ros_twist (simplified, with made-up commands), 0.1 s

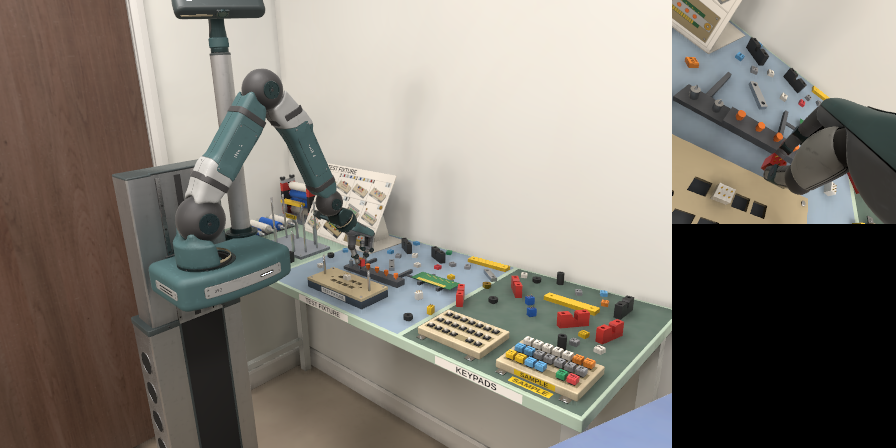R 94 483 956, -6 2 -100, 18 98 1, 3, tips 16 32 124, 16 56 126, 6 45 63. Base. Camera 1138 -514 1518, -72 62 -30, 67 74 -6

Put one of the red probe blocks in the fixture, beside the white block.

twist: {linear: {x: -0.149, y: -0.105, z: -0.012}, angular: {x: 0.02, y: -0.07, z: 0.42}}
gripper: {position: 0.000}
thumb: {thumb_x: 0.000, thumb_y: 0.000, thumb_z: 0.000}
index: {index_x: 0.000, index_y: 0.000, index_z: 0.000}
middle: {middle_x: 0.000, middle_y: 0.000, middle_z: 0.000}
cmd_vel: {linear: {x: 0.000, y: 0.000}, angular: {z: 0.00}}
